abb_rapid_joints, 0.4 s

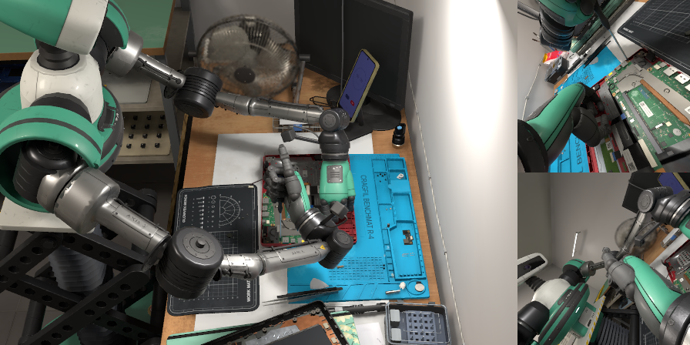R joints 72 32 -94 62 3 103 163, 396 -74 216, -93 19 32, 24 96 12, 0, tips 54 100 77, 23 46 56, 5 45 53, -13 42 46, -28 41 44. L joints 53 4 -34 57 60 -81 -68, 555 -10 10, 0 1 -100, 6 100 1, 1, tips 18 -35 106, 18 -59 108, 7 -43 74, -10 -40 65, -21 -39 59. Torso joints 225. Base. Camera 439 -1183 1246, -2 73 -68, 100 -3 -6
T_ROB_R: MoveAbsJ [72.3,31.6,-93.7,61.8,3.1,102.7,163.0], vmax, fine, tool0;
T_ROB_R: g_MoveTo 0.0;
T_ROB_R: Set_thumb [53.7,99.7,77.5];
T_ROB_R: Set_index [23.3,46.4,55.9];
T_ROB_R: Set_middle [5.4,44.7,52.9];
T_ROB_R: Set_ring [-12.8,42.0,46.5];
T_ROB_R: Set_little [-28.3,40.6,43.5];
T_ROB_L: MoveAbsJ [53.5,3.7,-34.1,57.3,59.5,-81.4,-68.4], vmax, fine, tool0;
T_ROB_L: g_MoveTo 0.9;
T_ROB_L: Set_thumb [17.8,-35.3,106.1];
T_ROB_L: Set_index [18.2,-58.9,107.9];
T_ROB_L: Set_middle [6.5,-43.5,74.2];
T_ROB_L: Set_ring [-9.7,-39.8,65.5];
T_ROB_L: Set_little [-21.2,-39.0,59.2];
Set_torso [225.4];
Set_base [0.0,0.0,0.0];

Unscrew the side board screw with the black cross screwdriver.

T_ROB_R: MoveAbsJ [71.1,36.9,-92.2,69.4,4.9,94.1,160.7], vmax, fine, tool0;
T_ROB_R: Set_thumb [54.6,99.6,77.3];
T_ROB_R: Set_index [23.0,47.9,55.0];
T_ROB_R: Set_middle [5.3,47.4,51.6];
T_ROB_R: Set_ring [-12.5,44.0,45.9];
T_ROB_R: Set_little [-28.9,41.5,43.4];
T_ROB_L: MoveAbsJ [53.5,3.5,-34.3,56.3,59.2,-81.0,-68.7], vmax, fine, tool0;
T_ROB_L: g_MoveTo 3.2;
T_ROB_L: Set_index [16.3,-62.9,111.0];
T_ROB_L: Set_middle [6.5,-43.9,74.8];
T_ROB_L: Set_ring [-9.7,-39.8,65.6];
T_ROB_L: Set_little [-20.7,-38.4,58.6];
Set_base [-0.2,0.0,0.0];
